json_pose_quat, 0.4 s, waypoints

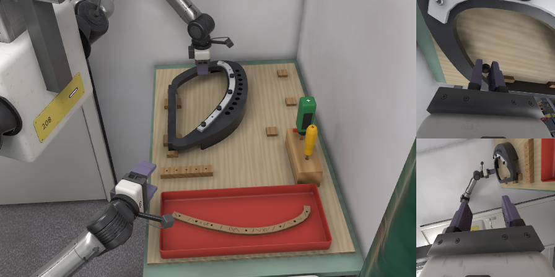R 344 -69 243, 5 99 -14, -1 -14 -99, 60. L 246 591 94, 0 0 -100, 38 -93 0, 16. Base. Camera 738 -718 1084, -25 68 -69, 95 33 -2
{"right": {"position": [0.344, -0.069, 0.243], "rotation": [0.656, -0.755, 0.019, -0.017], "gripper": 0.060}, "left": {"position": [0.246, 0.591, 0.094], "rotation": [0.000, 0.981, 0.192, 0.000], "gripper": 0.016}, "base": [0.000, 0.000, 0.000]}

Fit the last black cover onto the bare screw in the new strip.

{"right": {"rotation": [0.655, -0.755, 0.023, -0.018]}, "left": {"position": [0.281, 0.658, 0.119], "rotation": [0.001, 0.981, 0.195, -0.003], "gripper": 0.000}}
